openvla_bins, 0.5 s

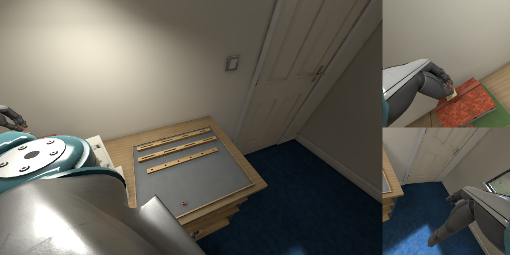R 406 192 248, 0 75 66, 68 -48 55, 96, tips 15 -12 123, 21 106 124, 4 106 125. L -712 0 543, 12 69 71, 40 62 -67, 3, tips 15 -38 124, 24 -57 126, 6 -53 125. Base. Head 43 41. Camera 617, 0 -75 -66

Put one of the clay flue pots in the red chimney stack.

128 128 128 128 128 128 255 128 128 128 128 128 128 128 128 128 125 131 130 128 115 136 0 128 128 128 128 128 128 128 128 128 128 128 128 128 128
